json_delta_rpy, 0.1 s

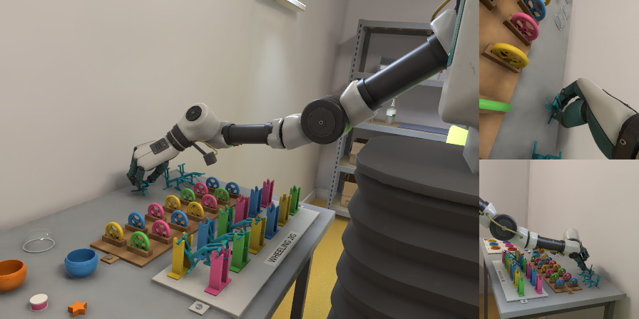R 687 -130 33, 48 -19 -86, 38 93 0, 1, tips 15 38 124, 23 54 125, 6 55 125, -10 40 64, -21 40 58. Base. Camera 103 555 359, 41 -87 -26, -89 -44 10

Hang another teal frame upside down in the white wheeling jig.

{"arm": {"grip": 0.00, "ring": {"ring_x": 0.0, "ring_y": 0.0, "ring_z": -1.2}}}
